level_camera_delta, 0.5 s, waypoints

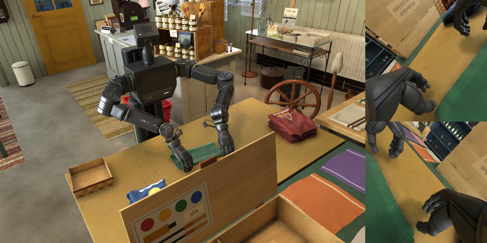R -46 855 1001, 2 100 -4, 71 -4 -70, 26, tips 13 20 104, 18 59 105, 4 59 105, -10 59 103, -23 61 91. L 139 854 1088, 2 100 -3, -19 4 98, 27, tips 13 -19 104, 18 -59 105, 3 -59 105, -11 -59 102, -23 -61 92. Base. Camera 888, -4 52 86, 100 8 0

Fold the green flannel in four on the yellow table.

R499446506500483500499t500500500i500500500m500500500r500500500l500500500 L499449504500518499501t500501500i500500500m500499499r500500500l501500500 B500500500
